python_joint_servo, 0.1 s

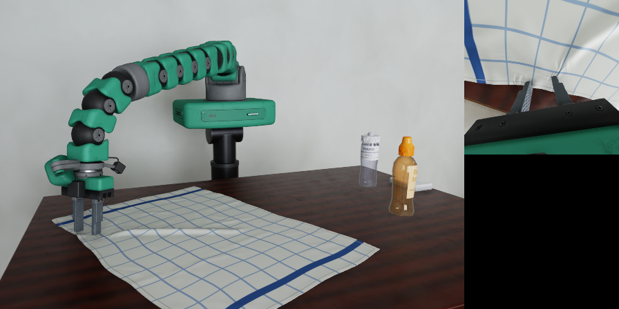R joints 28 34 10 0 4 24 -7, 606 -525 21, 10 -8 -99, 65 76 0, 40. Torso joints 370. Camera 1467 -467 347, -93 32 -20, 32 95 -1
arm.servo_j([0.496, 0.585, 0.167, 0.008, 0.078, 0.412, -0.128])
arm.gripper.move(0.040)
torso.move(0.370)

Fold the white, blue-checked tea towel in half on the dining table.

arm.servo_j([0.439, 0.526, 0.184, 0.082, 0.023, 0.358, -0.129])
